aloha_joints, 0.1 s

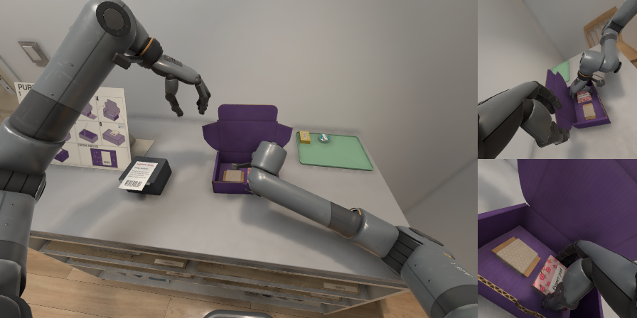R joints 38 33 -54 111 16 -86 66, 564 -38 871, 1 -1 -100, 100 2 1, 71, tips 18 4 124, 28 92 125, 6 92 125, -17 91 121. L joints 56 56 -19 105 95 -92 -14, 565 159 1131, 0 0 -100, -37 93 0, 40, tips 17 -18 124, 26 -74 125, 6 -75 125, -15 -75 121. Torso joints 629. Base. Camera 131 5 1386, 70 4 -71, 5 -100 0
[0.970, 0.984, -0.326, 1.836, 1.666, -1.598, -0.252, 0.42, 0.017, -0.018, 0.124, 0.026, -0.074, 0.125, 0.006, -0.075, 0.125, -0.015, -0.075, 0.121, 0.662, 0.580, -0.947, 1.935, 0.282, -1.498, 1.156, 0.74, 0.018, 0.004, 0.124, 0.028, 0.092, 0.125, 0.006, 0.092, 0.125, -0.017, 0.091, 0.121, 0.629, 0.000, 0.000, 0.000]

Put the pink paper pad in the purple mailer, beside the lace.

[0.969, 0.984, -0.326, 1.836, 1.666, -1.598, -0.252, 0.41, 0.017, -0.019, 0.124, 0.026, -0.074, 0.125, 0.006, -0.075, 0.125, -0.015, -0.075, 0.121, 0.662, 0.580, -0.947, 1.936, 0.282, -1.498, 1.156, 0.74, 0.018, 0.003, 0.124, 0.028, 0.093, 0.125, 0.006, 0.093, 0.125, -0.017, 0.092, 0.121, 0.629, 0.000, 0.000, 0.000]
